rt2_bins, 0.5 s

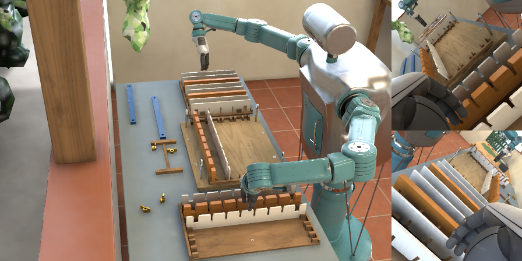R 481 -542 894, 0 0 -100, 0 100 0, 19, tips 15 30 124, 23 63 125, 6 64 126. L 513 397 895, 1 -1 -100, -1 100 -1, 19, tips 15 -30 124, 24 -64 125, 7 -64 125. Base. Camera 885 1473 1933, -15 -81 -56, -99 17 2

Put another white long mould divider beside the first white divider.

0 128 128 128 128 128 128 204 128 128 128 128 128 128 128 128 128 128 128 111 128 128 128 204 128 128 128 128 128 128 128 128 128 128 128 128
